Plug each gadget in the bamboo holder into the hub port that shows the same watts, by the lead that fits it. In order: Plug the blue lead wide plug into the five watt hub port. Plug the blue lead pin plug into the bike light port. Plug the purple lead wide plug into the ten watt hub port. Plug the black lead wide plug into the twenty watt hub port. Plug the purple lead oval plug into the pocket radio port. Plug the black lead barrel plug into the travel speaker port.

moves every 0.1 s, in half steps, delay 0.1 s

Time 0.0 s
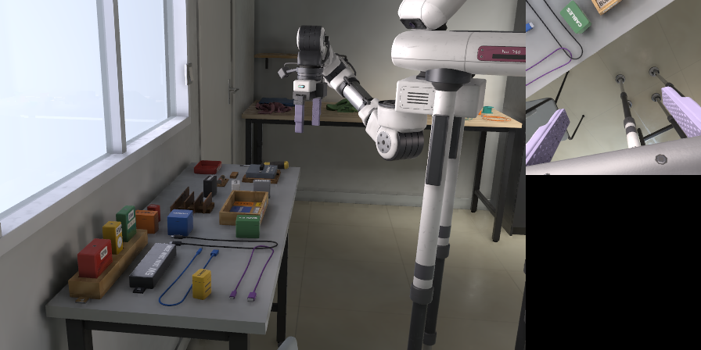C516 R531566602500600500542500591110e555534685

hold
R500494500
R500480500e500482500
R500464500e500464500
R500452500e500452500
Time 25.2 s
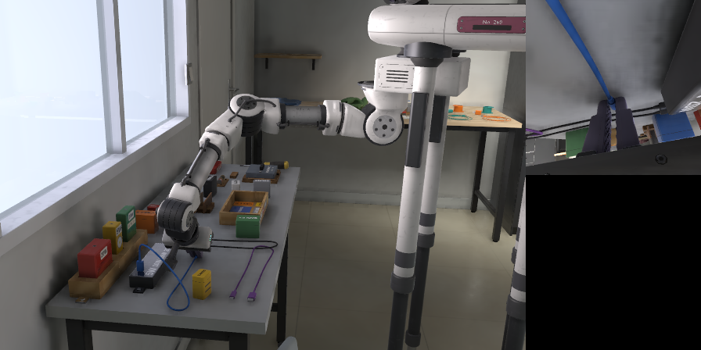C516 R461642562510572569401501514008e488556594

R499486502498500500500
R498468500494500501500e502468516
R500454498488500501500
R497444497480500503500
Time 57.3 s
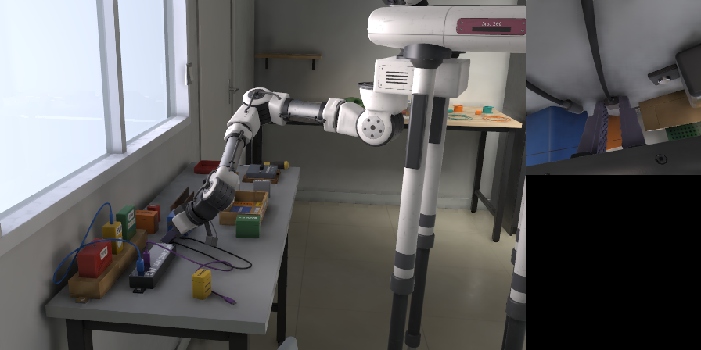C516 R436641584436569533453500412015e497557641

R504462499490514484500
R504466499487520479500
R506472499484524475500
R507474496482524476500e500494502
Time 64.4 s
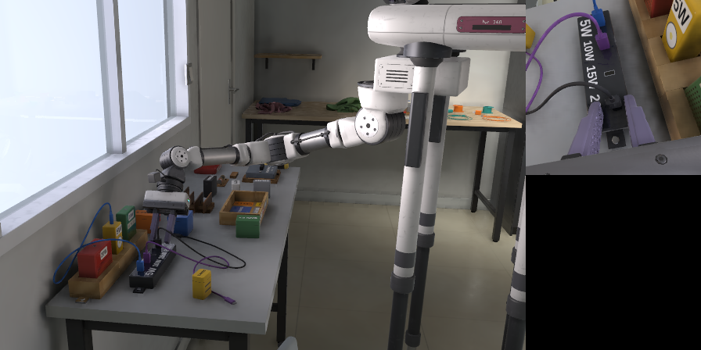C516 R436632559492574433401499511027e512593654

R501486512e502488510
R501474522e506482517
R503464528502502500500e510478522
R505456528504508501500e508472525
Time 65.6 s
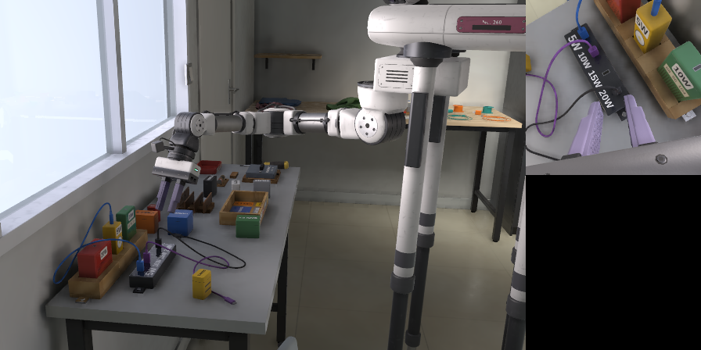C516 R440612563477586455410499544027e510573661

R524484471516534490500
R525488469514534490500
R525490469514532488500
R527494467513532486500
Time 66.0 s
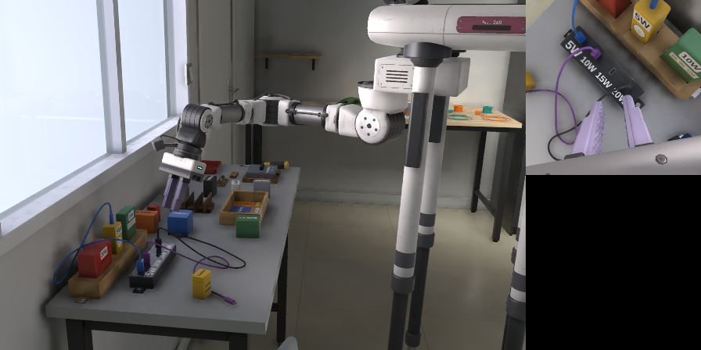C516 R445609557474592470423499564023e505562655

R529496466513532486500e468466446
R529498466511532487500e473464449
R531500466511534485500e475472447
R530504464511534485500
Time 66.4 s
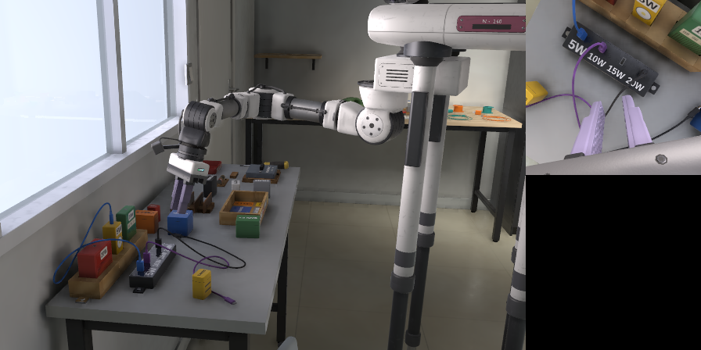C516 R451608550479596485440499580023e498555644

R530504464511532485500
R530504464508532484500
R530506464506534482500
R532508463506534482500
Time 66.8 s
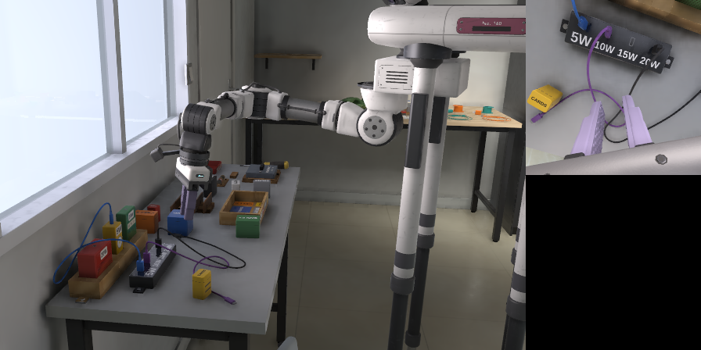C516 R458609542488599496460499592023e494553633

R532510463506532482500
R532510463504532483500e487504454
R532510463502534483500e490502461
R532512461502534481500
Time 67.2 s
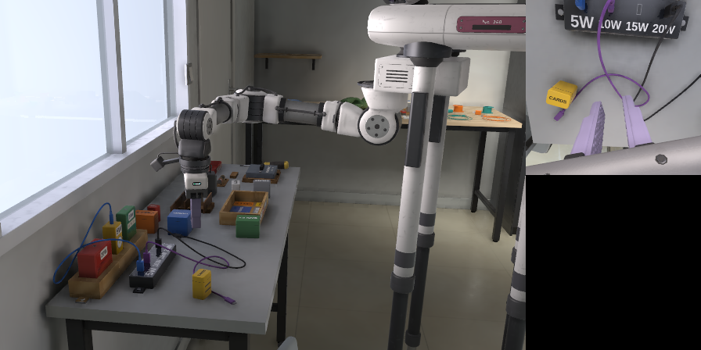C516 R465611535501600501483499599023e490554622

R532514461500532482500
R530512462500532482500
R532514461498532482500
R532514461498532482500
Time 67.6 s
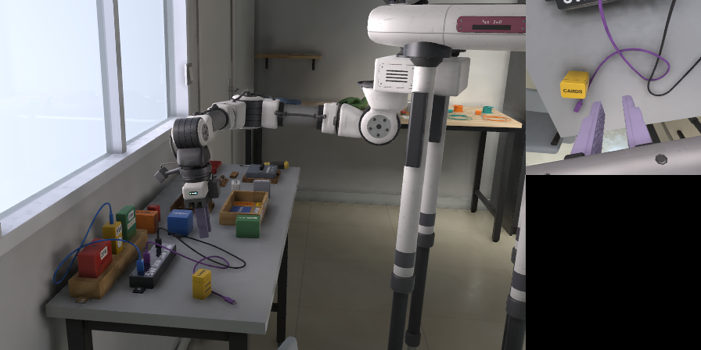C516 R471614527515599500507499600023e489557615

R530516462496532483500
R528518462494532483500e497520486
R527520460494532483500
R527520460494532483500
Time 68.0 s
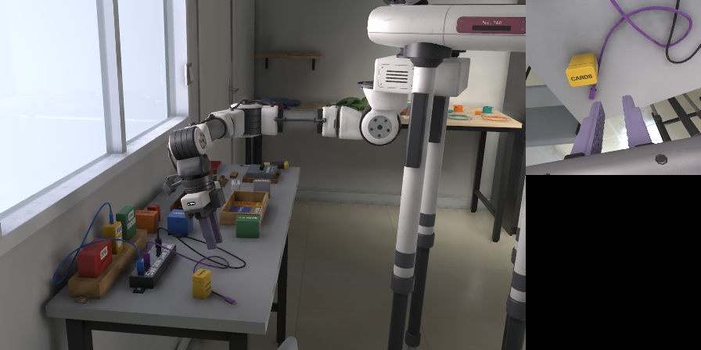C516 R477617519527596492530500595023e488562611

R527520460492532483500
R526524463490532484500
R524526465490532484500
R521530470488532486500
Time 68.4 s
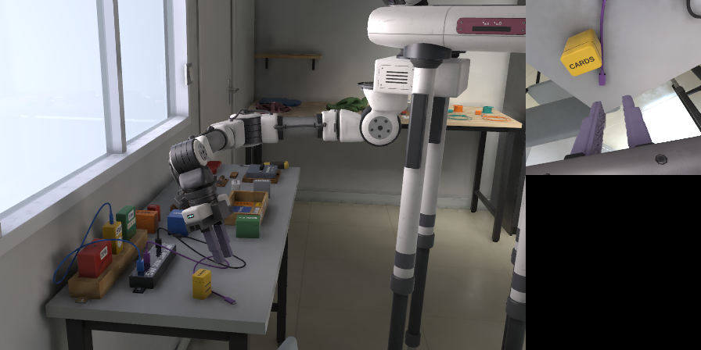C516 R483622511535591480551500586023e488568610

R518534473488530486500
R512534481491524490500e508534515
R507532486492518492500e507526513
R504524493495512495500
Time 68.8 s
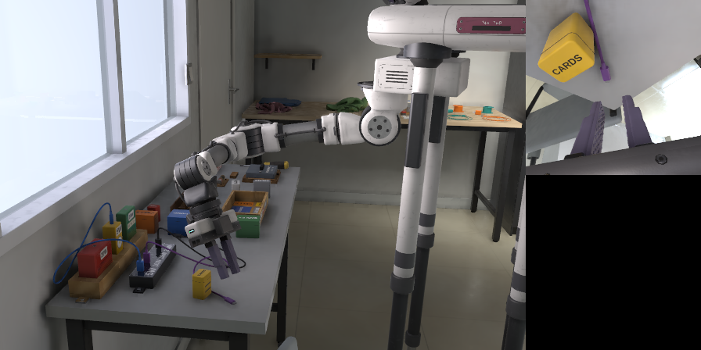C516 R486628506538586467567500574023e490577612

R501518498
hold
R500502498
hold
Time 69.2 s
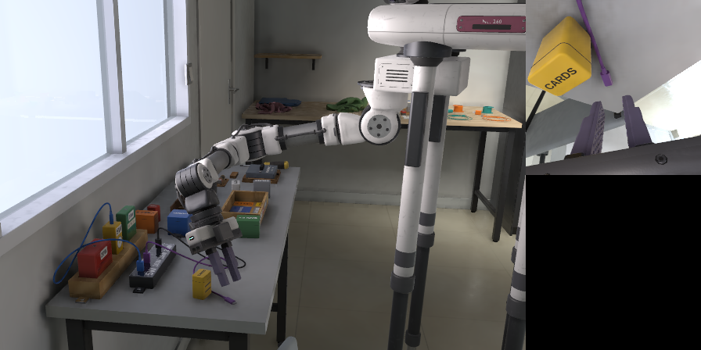C516 R487631505538585464570500572023e490579614

R500500500
hold
R500508500
R500518500
R500530500
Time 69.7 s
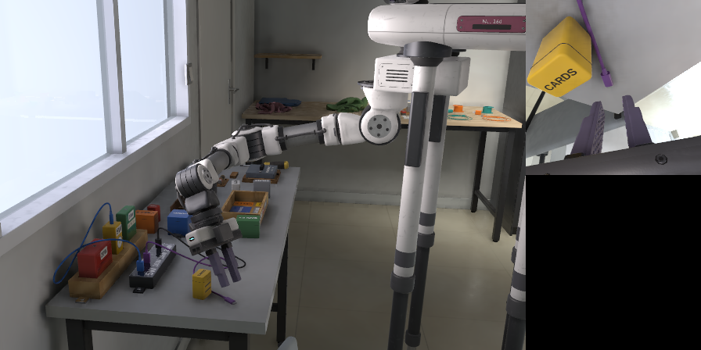C516 R487632505538585464570500572023e490580613

R498536500498502500500
R498536500
R498530500
R502520500
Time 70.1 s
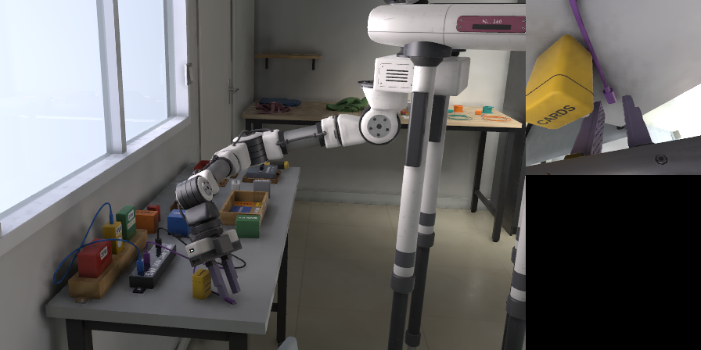C516 R486639505537585463570500571023e491584614

R502512500
hold
hold
R498502500500500500477
hold
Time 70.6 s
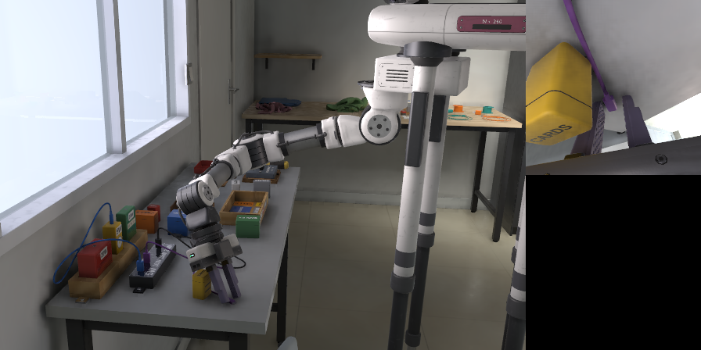C516 R486641505538585463570500571023e492585613

hold
hold
hold
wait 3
R500494498
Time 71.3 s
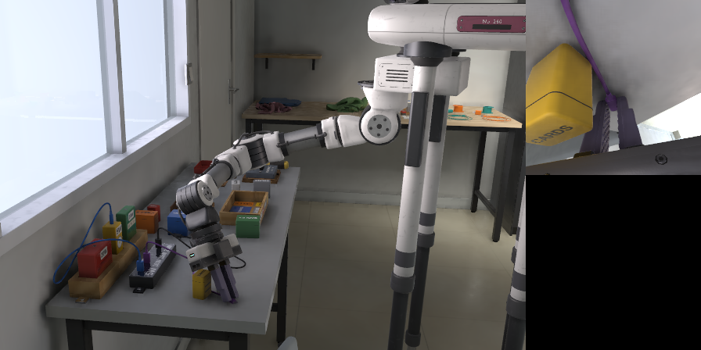C516 R486641505538585463570500571011e492585613

R500484498500498502500e496484499
R500466500503496503500e491468496
R500454502505490505500
R499446506508484508500
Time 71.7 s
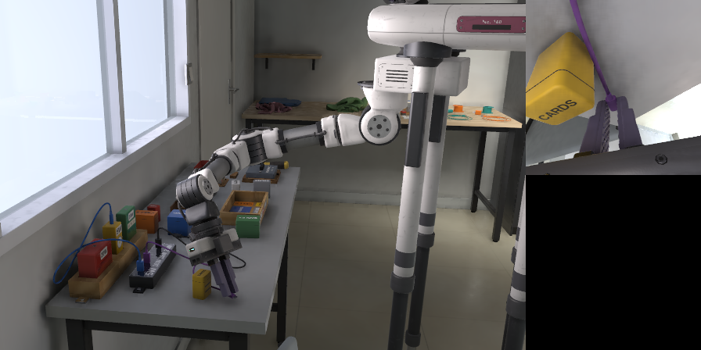C516 R486636505537586464569501573011e491582613

R498444511511478512500
R498442519512474516500
R500446525513470518500
R498450533513470518500e495446495
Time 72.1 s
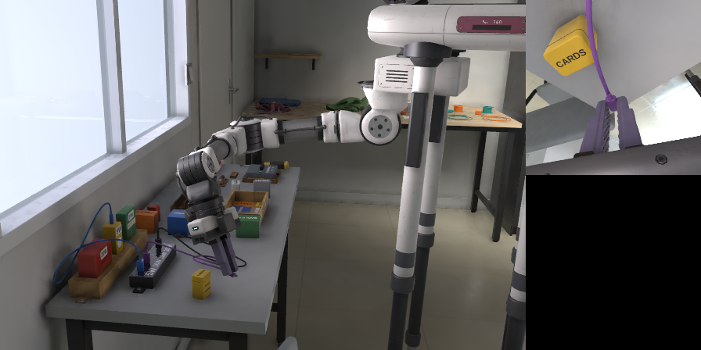C516 R486625508533591477556501583011e489573610

R495454538511468518500e497444505
R488458544511468518500
R483460547509470520500
R475462547507470521500
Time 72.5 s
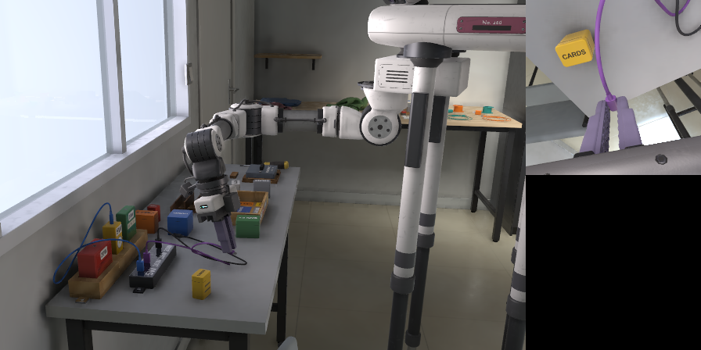C516 R485616516524597490535501594011e488562611

R470468546507468521500
R464472546507468521500
R461474544505470521500
R458474545501470522500e509472537
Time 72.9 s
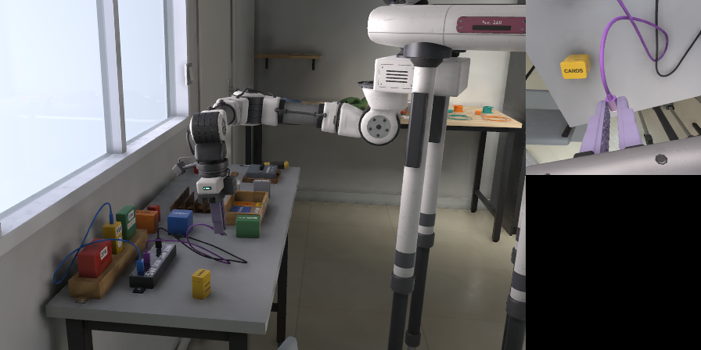C516 R478609526509600498513501599011e489555615

R457474543499468523500e512468540
R455476542499468523500
R457478542499470521500
R457476542497470521500
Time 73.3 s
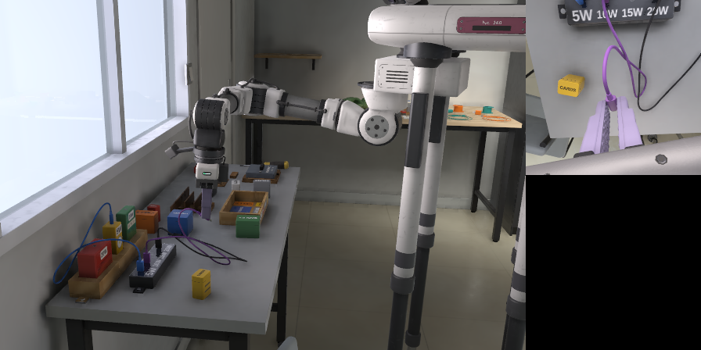C516 R469604535493600498490501600011e491549624

R455476542495468522500
R454478540495468522500
R454478538495470522500e522496554
R456478538493470520500e524500554
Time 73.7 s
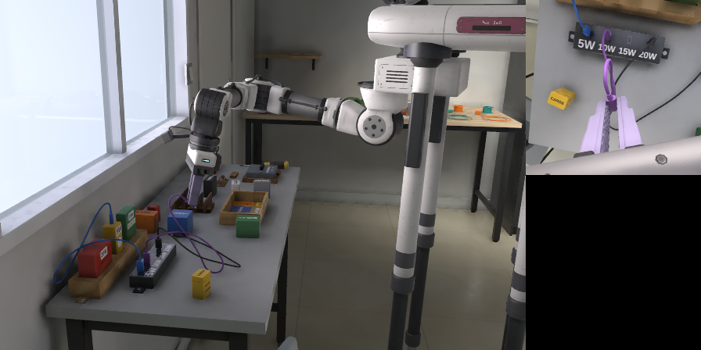C516 R459599543479597491468502595011e495548635

R456478538493468520500e527508559
R456480538490468519500e529516559
R453480536488468519500e531520558
R453482534486468518500
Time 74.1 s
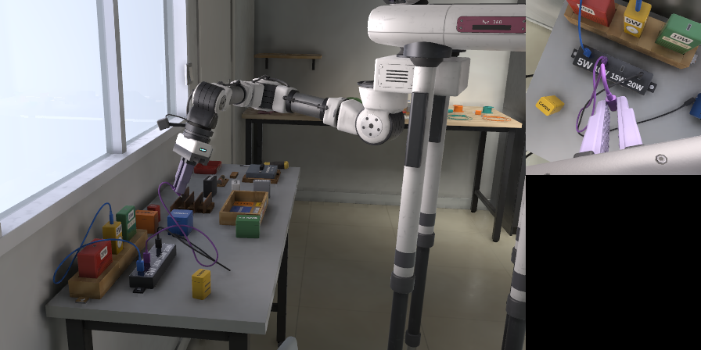C516 R450595551468592479447501585011e500549646

R452484532486468518500
R452486530485470516500
R451486528485470516500
R451490526483468514500
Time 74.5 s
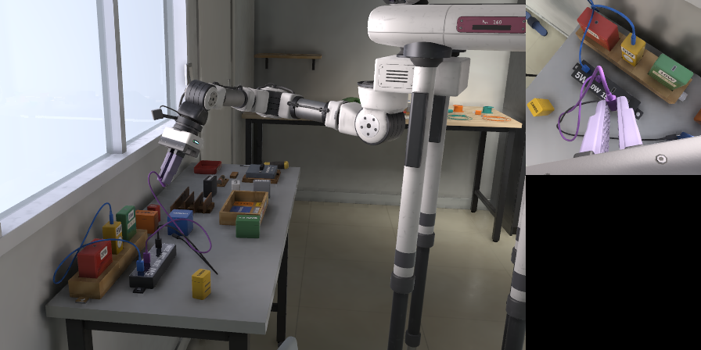C516 R440591557464585461430502571011e506556656

R451494526483468514500
R450496525482468513500e511550510
R450496523480468511500e501546498
R449498521480468511500
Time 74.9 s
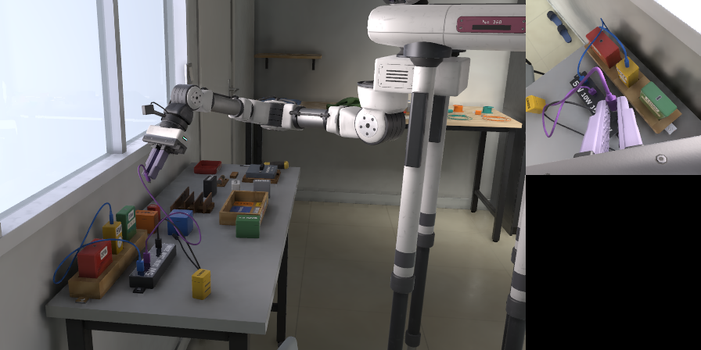C516 R429589563467575443415502553011e509567660

R449500521480468511500
R451504520480468509500
R453508520479468507500
R464518513481470505500
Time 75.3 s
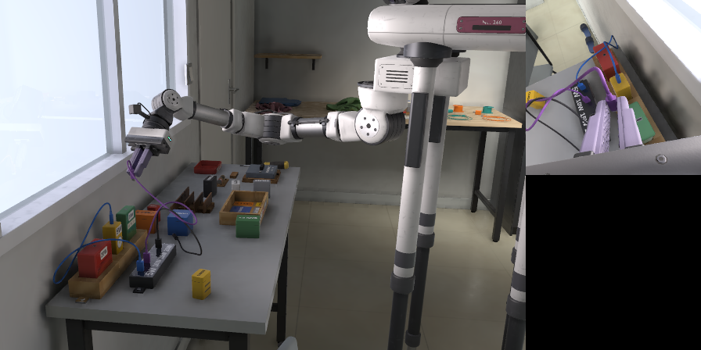C516 R419590567477563426405503532011e508577656

R476526510481472505500
R487532505484478504500
R494534501488484503500
R498528500494490501500
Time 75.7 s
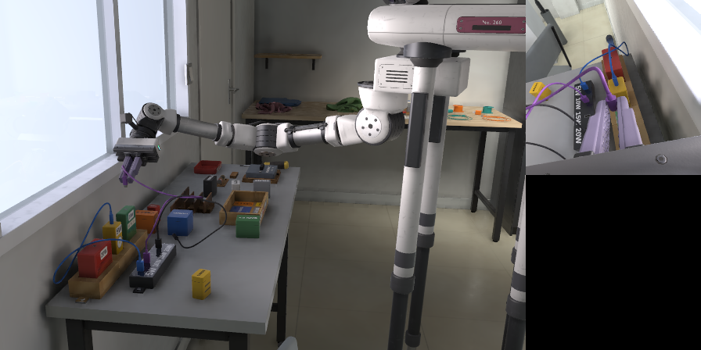C516 R414595569489553416401503514011e504584648

R500518500
R500508500500498500500e500498500
Re500494502
hold
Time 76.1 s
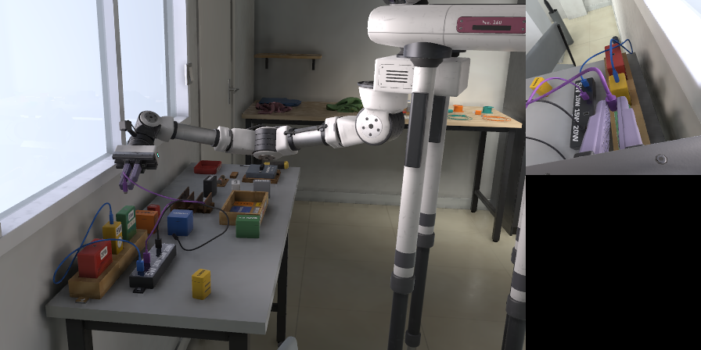C516 R414599569492551414401502510011e503586646

hold
hold
hold
hold
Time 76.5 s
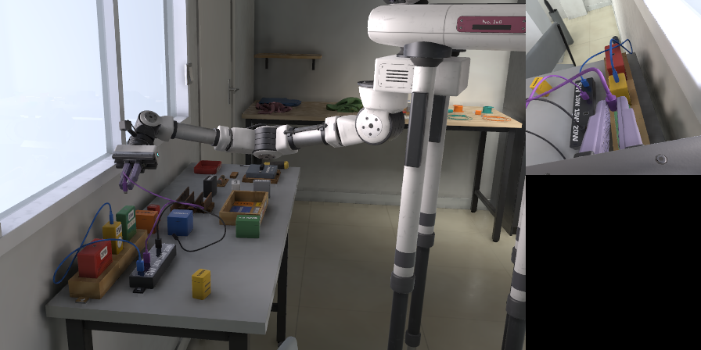C516 R414599569492551414401502510011e503586646

hold
hold
hold
R500504500498500500500
R500510500
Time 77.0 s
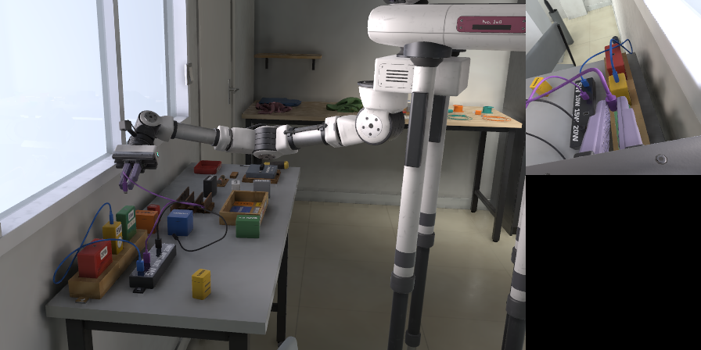C516 R414599569492551414401502510011e503586646

R499520502498502500500
R497526503499504502500
R497530503499504502500
R499530502
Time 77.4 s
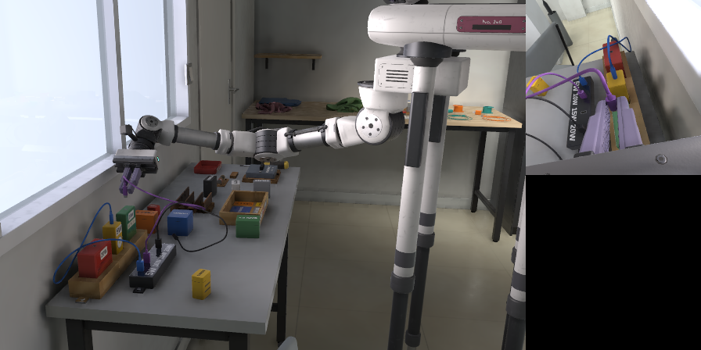C516 R413602570491550414401502512011e504589646

R499522502498502500500
R499514502
R500506500
R500502500
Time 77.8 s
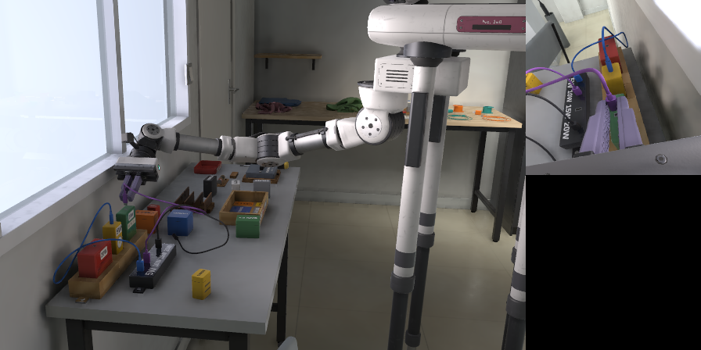C516 R413607570489549413401501513011e505592646

hold
hold
hold
hold
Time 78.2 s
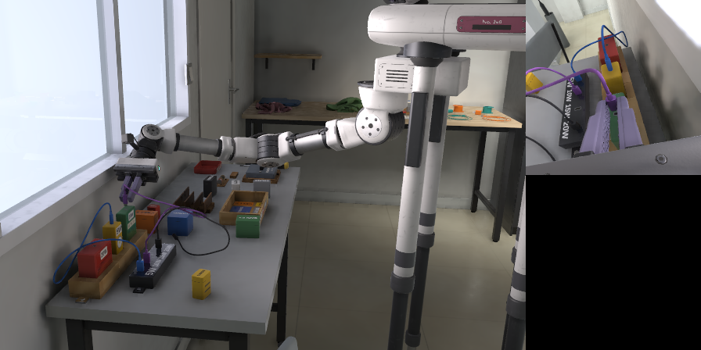C516 R413607570489549413401501513011e505592646

R500502500
R500506500
R500510500
R500512500
R500512500
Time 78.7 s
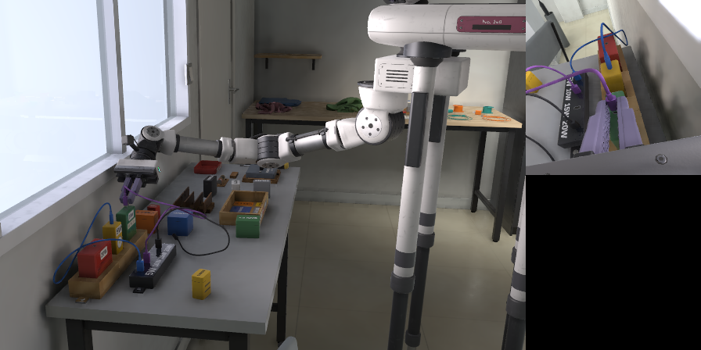C516 R413609570489549413401501513011e506593646

R500512500
R500512498
R500516498
R500518498
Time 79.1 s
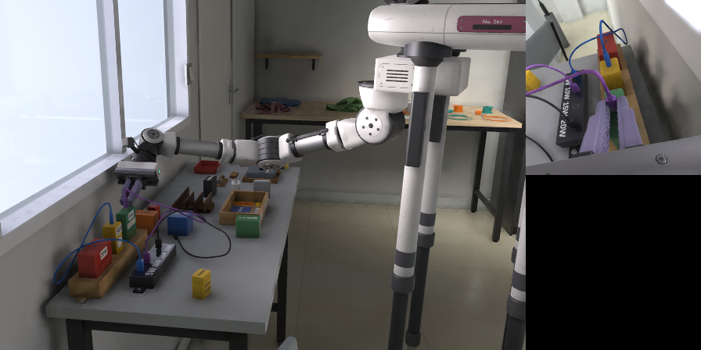C516 R413610570489548413401501513011e506594646

R500522498
R500526498e500502500
R500528498e502500501
R500530498
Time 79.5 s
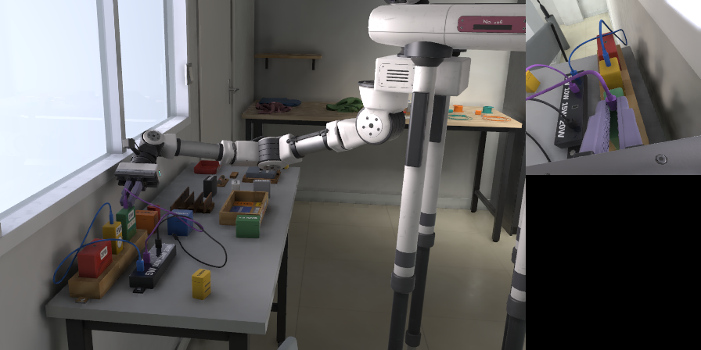C516 R413610571488546412401500513011e506594646

hold
hold
hold
R500512500
R500504500506500499512
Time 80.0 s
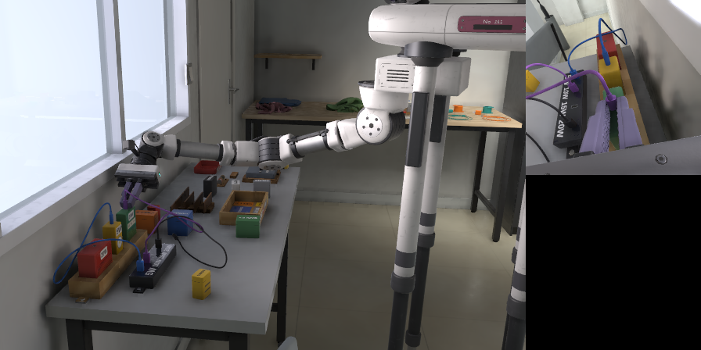C516 R413611570488546412401500513011e506594646

R500502500
hold
hold
hold
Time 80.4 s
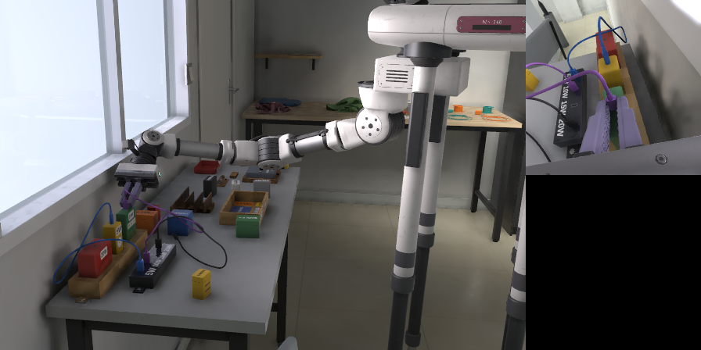C516 R413611570489548413401501513013e506594646

R500500500
hold
hold
R502496508
R502490516
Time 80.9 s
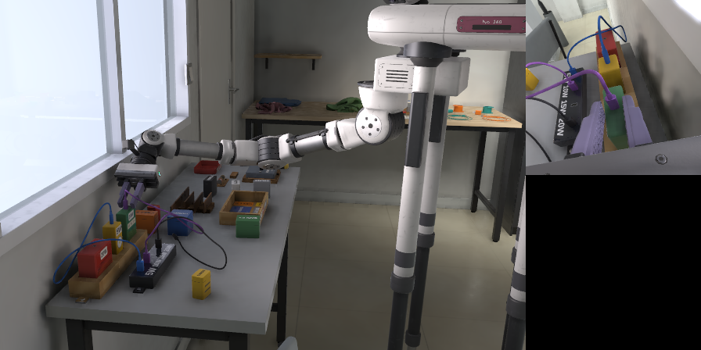C516 R413611570489549413401501513023e506594646

R503482528502500500500
R505476538504498499500
R510472539512496497500
R510472531520494497500
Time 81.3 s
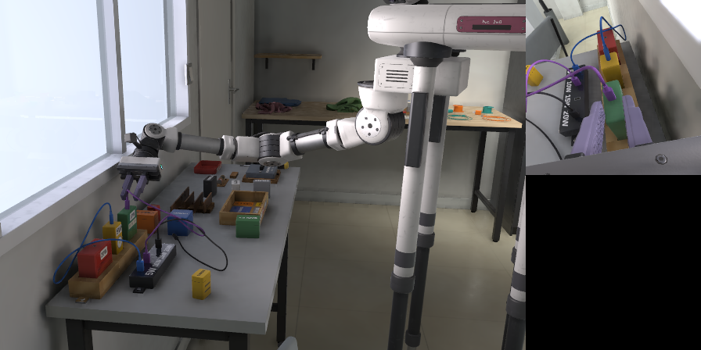C516 R414607577490551414401501513023e507592648

R513476519528490497500
R517480512533488498500e485440506
R523484509534488498500e487440505
R527490510536488497500e491444504
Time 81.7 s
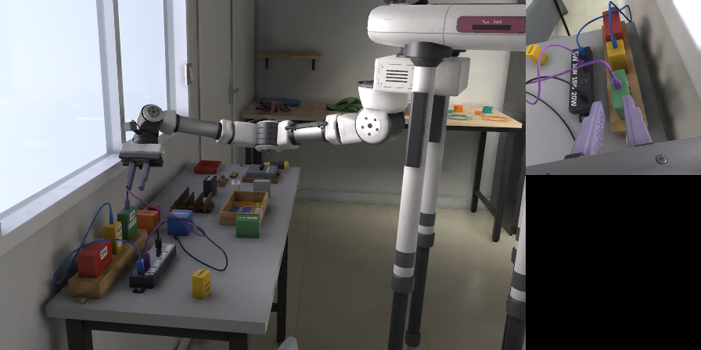C516 R417603580496567426400500506023e505582650

R529496509537488499500
R531498509535488500500
R531502509535488500500
R531506511537486501500
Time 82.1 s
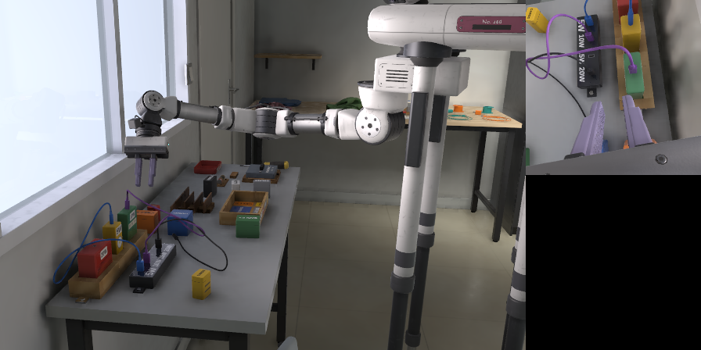C516 R423602582502584445400501497023e503572651

R531508511538486503500
R531510511536488504500
R529514509536488504500e498464499
R527514510536486504500
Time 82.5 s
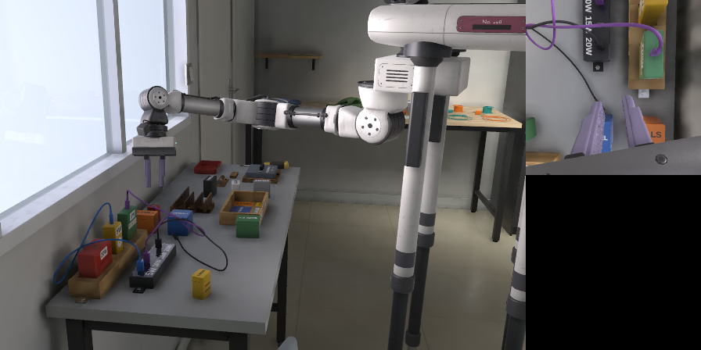C516 R430604584504595469401500488023e502565651

R525516510536486506500
R525518510536488506500
R523520509535488508500
R521520509535488508500
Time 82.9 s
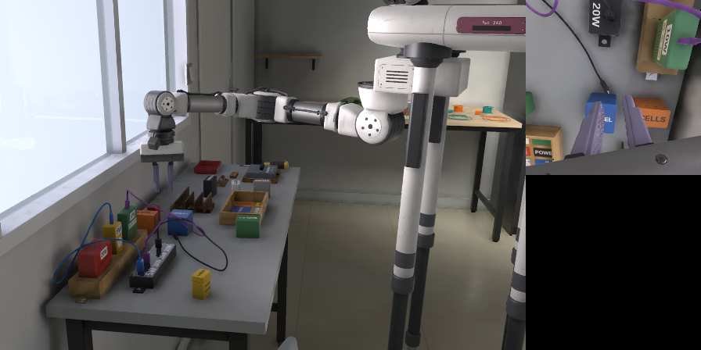C516 R435608586501600495402500479023e502559650

R519520510535488508500
R517520510535486510500e492472483
R515522509535486510500
R512524507536488512500
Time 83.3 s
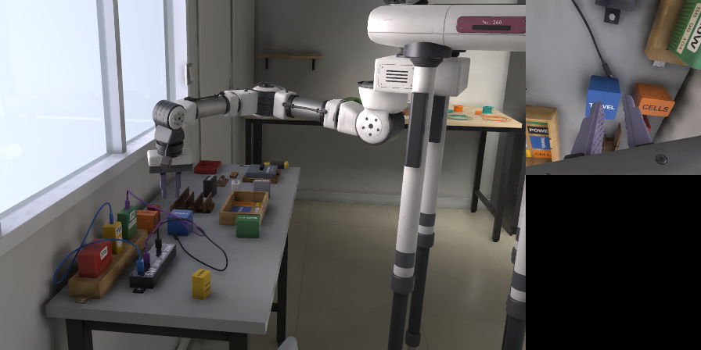C516 R439612588493598520405500469023e500554648

R510526508534488512500
R506526507534486512500
R504526507534488512500
R501526506532488515500
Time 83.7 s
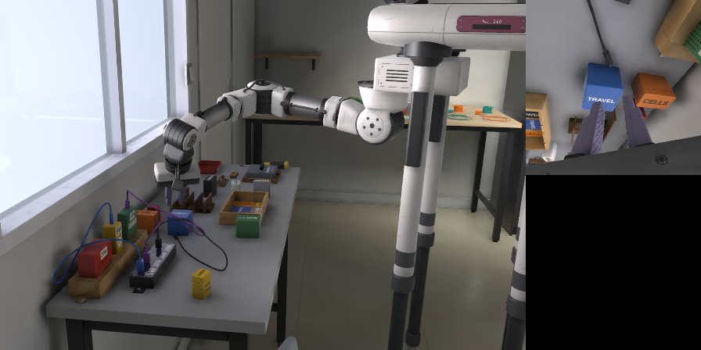C516 R441618590482589543408500461023e498551643

R499526506526490512500
R499524504521492509500
R500520502514494505500e491500480
R500514500507498502500
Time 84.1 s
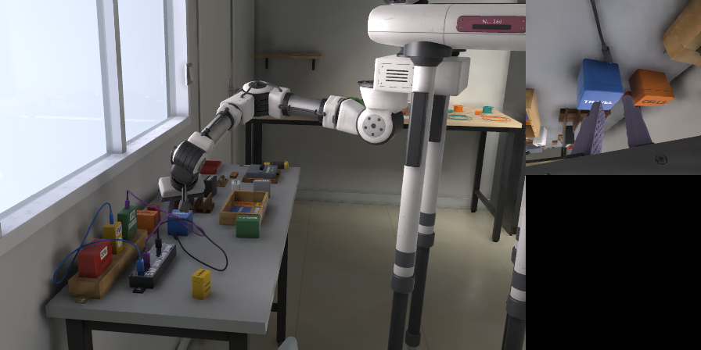C516 R441623591472578556411500455023e495551637

hold
R500504500
hold
hold
